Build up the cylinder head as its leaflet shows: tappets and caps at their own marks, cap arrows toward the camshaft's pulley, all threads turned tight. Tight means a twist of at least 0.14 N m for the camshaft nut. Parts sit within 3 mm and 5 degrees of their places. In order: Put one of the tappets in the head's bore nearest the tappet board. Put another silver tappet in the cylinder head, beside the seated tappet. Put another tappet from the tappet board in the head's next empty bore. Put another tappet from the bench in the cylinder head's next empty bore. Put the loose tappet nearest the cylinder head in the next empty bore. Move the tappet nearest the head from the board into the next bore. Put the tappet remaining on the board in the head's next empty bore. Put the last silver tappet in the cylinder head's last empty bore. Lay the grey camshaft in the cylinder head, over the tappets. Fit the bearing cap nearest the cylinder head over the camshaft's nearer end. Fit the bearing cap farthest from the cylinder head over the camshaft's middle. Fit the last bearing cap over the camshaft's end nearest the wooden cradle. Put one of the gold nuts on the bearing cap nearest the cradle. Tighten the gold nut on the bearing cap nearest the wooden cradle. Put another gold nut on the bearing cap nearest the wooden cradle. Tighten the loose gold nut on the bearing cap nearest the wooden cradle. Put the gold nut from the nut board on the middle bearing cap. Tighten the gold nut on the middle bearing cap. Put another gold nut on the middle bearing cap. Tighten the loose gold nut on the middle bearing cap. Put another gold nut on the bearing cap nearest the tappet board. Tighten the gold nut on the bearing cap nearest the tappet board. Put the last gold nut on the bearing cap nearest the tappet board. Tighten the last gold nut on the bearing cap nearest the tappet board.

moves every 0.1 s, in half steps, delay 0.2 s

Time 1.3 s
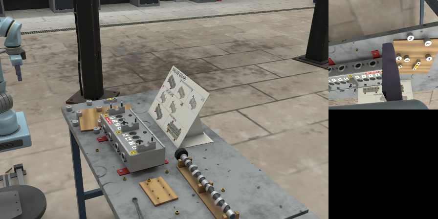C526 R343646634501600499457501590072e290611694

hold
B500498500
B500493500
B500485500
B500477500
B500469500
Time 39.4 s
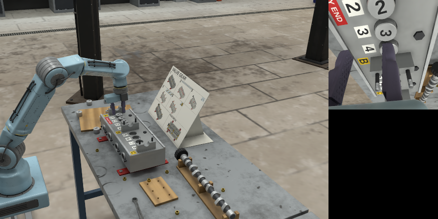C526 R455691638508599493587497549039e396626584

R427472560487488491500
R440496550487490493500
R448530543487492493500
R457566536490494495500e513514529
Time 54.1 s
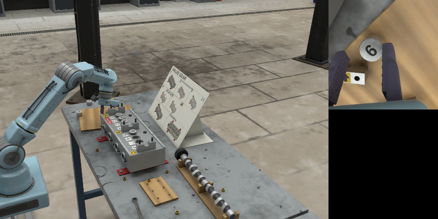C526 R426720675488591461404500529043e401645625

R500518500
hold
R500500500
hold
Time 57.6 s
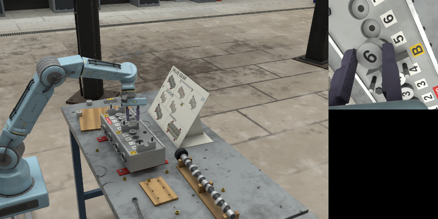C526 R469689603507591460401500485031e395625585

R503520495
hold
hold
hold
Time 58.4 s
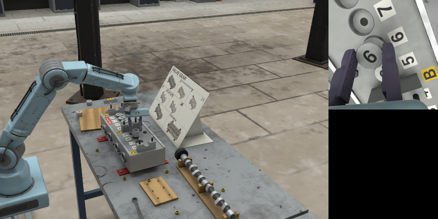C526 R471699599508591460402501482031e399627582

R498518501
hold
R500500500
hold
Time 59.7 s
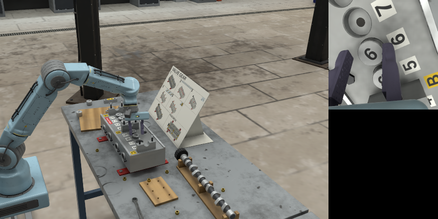C526 R471700599508591460402501482039e400628583

R447438560508504500500
R434446577508506500500
R423466589511508501500
R420484594513508500500e467484514
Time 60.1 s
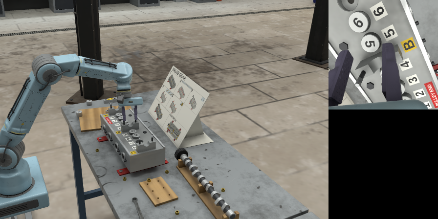C526 R461687609508593464401503484039e392623585

R418498594513506500500
R418508593511506501500
R418518594511508501500
R418528594513508500500
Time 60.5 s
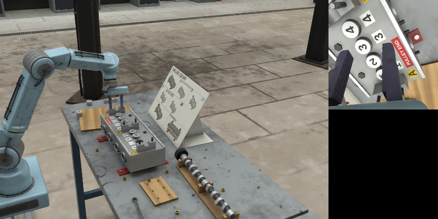C526 R444684629507596472401504489039e383619589

R423538589513508502500
R423544589511506503500
R423548589511506501500
R422548587513506500500
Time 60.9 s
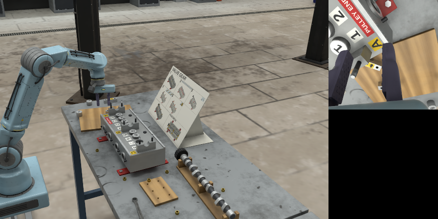C526 R426691650504598480400503495039e380619594

R424548586513508500500e514516538
R426548586511508501500
R423548589511506503500
R423548589511506503500
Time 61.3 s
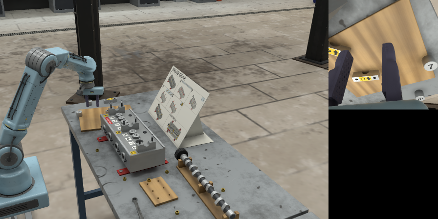C526 R410701669503599488400503501039e381621602

R424548586511508501500
R427546583511508501500
R438538571511506501500
R455528552509504501500
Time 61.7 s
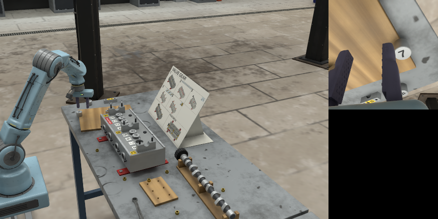C526 R393712688501600496400502506039e383627615

R475516529
hold
R500500500
hold
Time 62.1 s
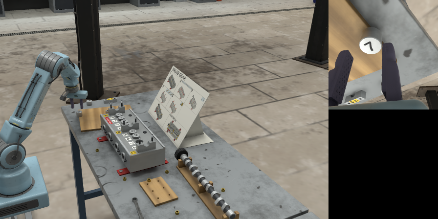C526 R384717697501600500400501509039e383631624

hold
hold
R505516515500524500504
R509532529498546501500
R508542525498540501500
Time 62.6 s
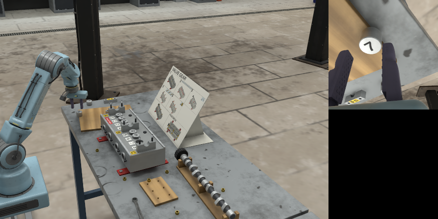C526 R385717698501600501401500510039e383631624

R505538509500518500500
R503524501500506500500
hold
hold
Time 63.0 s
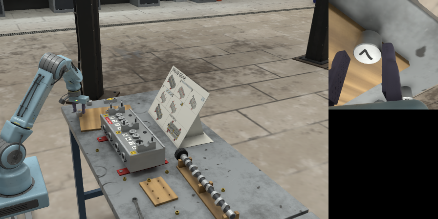C526 R386725702500600500406500533043e383635630

hold
R500500500500500500460
R500500500500500500460
R500500500500500500460
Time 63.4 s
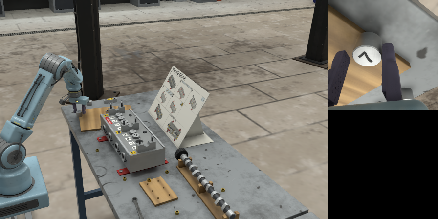C526 R386725702500600500406500534043e384636631

R500500500500500500467
hold
hold
R500496500
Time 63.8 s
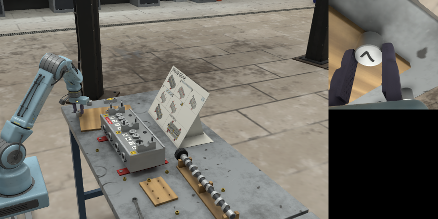C526 R386725702500600500406500534031e384636631

R505480494
R512462486500498500500
R531452463e507474454
R548450439500496500500
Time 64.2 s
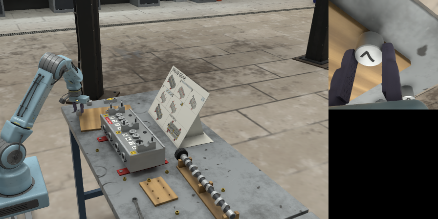C526 R387723701500600500406500534031e383635630

R564448422500494500500
R566446417500494500500
R571444413500494500500
R570446415500494500500
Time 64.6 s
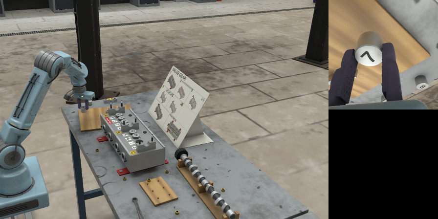C526 R398712687500600500405500530031e384628617

R571446413500494500500
R570446415498494501500
R570446415498494501500
R571444413500494500500
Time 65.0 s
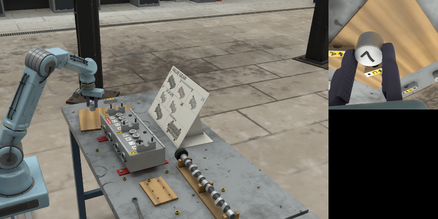C526 R413700668500600500403500526031e381621601

R571446413500494500500
R570448415500494500500
R573452410500494500500
R571460411500494500500
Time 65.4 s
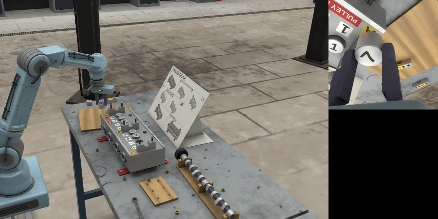C526 R429688649500600500402500522031e378617590

R576472407499494498500
R577484405499494498500e527508465
R579496402500494500500e535514464
R581508402500492500500e540516467
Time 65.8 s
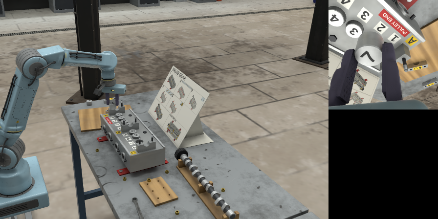C526 R444680630501600500401501517031e378617584

R574522408500492500500
R573534410500494500500
R570546414499494498500
R564556422
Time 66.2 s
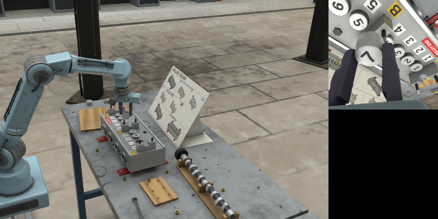C526 R461683609500600500401500512031e387620576

R545556444500496500500
R529552464
R514532483
hold
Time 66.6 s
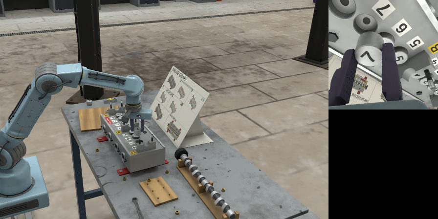C526 R474695594500600500400500508031e397626569

hold
hold
R500514500
R500528500
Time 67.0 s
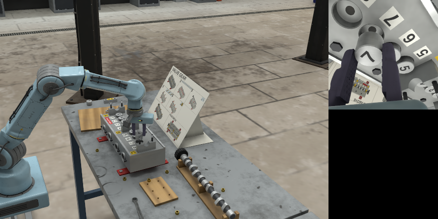C526 R475697593501600500400501508031e399628568

R500534500
R500530500
R500518500
R500506500
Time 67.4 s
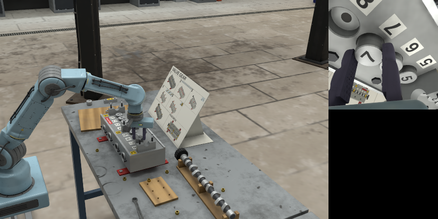C526 R475703593501600500400501508031e401629568

hold
hold
R500500500500500500510
R500500500500500500508
hold
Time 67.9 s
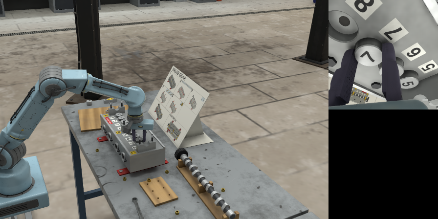C526 R475705593501600500400501508031e401629568

hold
R498488501
R496464501
R490446514500498500500
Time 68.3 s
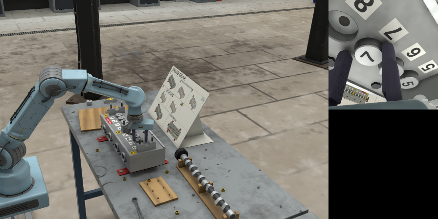C526 R475705593501600500400501508040e401629568

R478444536500496500500
R465448563500494500500
R455444583500492500500
R447450594500490500500
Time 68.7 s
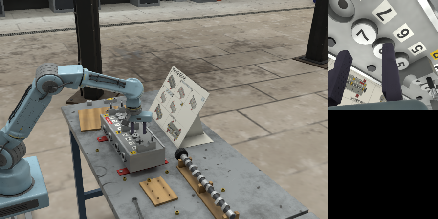C526 R472695596501600500400501507040e397626570

R445464599500490500500e476486530
R442480604500490500500
R442492604501488502500
R439498607500488500500
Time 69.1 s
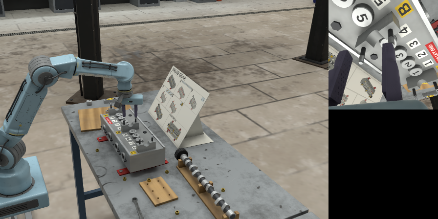C526 R461685616501600500400501500040e390622577

R442500604500490500500
R441502606500490500500
R441508606500488500500
R440514604500488500500
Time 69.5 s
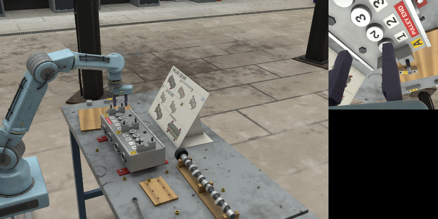C526 R448684639501600500400501492040e388621586

R442522604501490502500
R444532603501490502500
R443540601500490500500e520526557
R442542597500490500500e520530559
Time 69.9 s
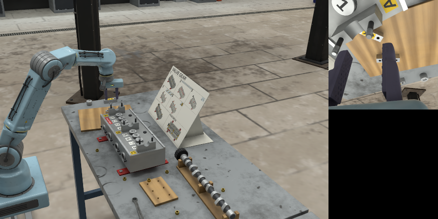C526 R435687662500600500401500483040e389623596

R444544597500490500500
R443544601500488500500
R443544599502490499500
R445546599502490499500
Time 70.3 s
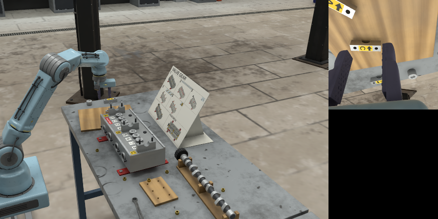C526 R423696683500600499403500476040e393630610

R444544597500490500500
R445544599500490500500
R443544601500490500500
R445544599500490500500
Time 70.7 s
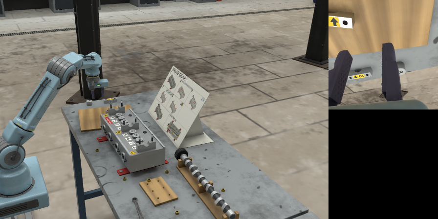C526 R411705705500600500405500468040e393639627

R444544597502490499500
R449540587502490499500
R461532569500492500500
R476520543
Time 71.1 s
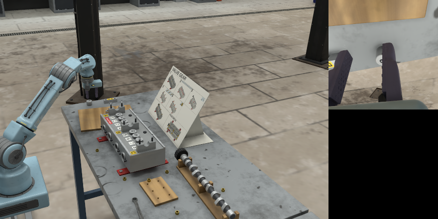C526 R398715727500600500408500461040e387654647

R489508518502498499500
hold
R502500499
hold
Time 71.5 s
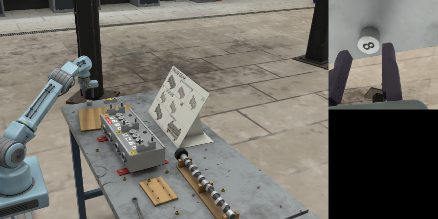C526 R392720737500600500410500457040e382663657

R500504506500516500503
R497512516500544500500
R496520522500560500500e491530524
R496520522499562498500e490532522
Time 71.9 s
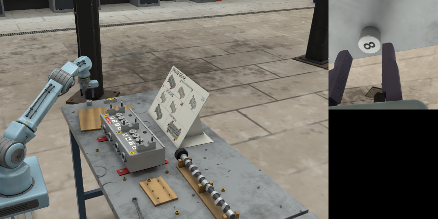C526 R392720738500600500408500462040e382663657

R497524518500550500500
R499532511500528500500
R503530503500510500500
hold
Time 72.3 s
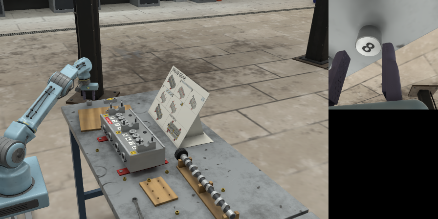C526 R391724742500600500400500504043e380670662

hold
hold
R500500500500500500460
R500500500500500500460
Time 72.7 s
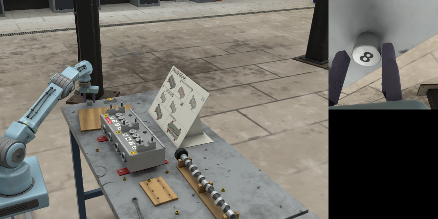C526 R392728743500600500400500508043e380671662

R500500500500500500460
hold
hold
hold
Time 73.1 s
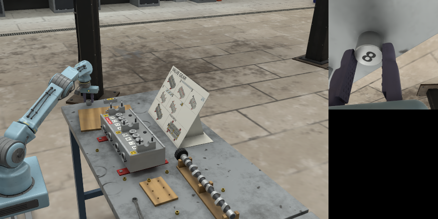C526 R392728743500600500400500508032e380671662

R501490496
R505472490
R518456469500498500500
R533452444500494500500
